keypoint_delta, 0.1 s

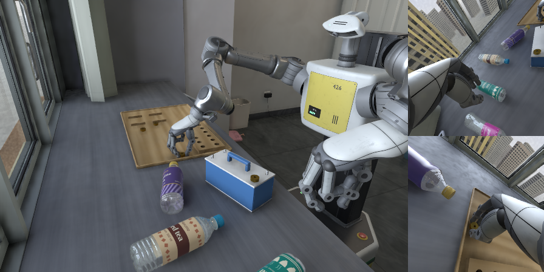R -81 499 894, 0 100 0, -99 0 -14, 16, tips 16 34 134, 26 65 135, 6 66 135, -11 44 68. L 208 289 361, 0 100 0, 100 0 -3, 24, tips 15 -31 134, 26 -70 135, 7 -71 136, -11 -43 71. Base. Camera 521, 0 43 90, 100 0 0

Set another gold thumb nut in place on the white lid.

R499477499486500497515500502t501512497i499494498m500494498r500500497 L500500500496500500505500499t500500500i500500500m500500500r500500500 B500500500
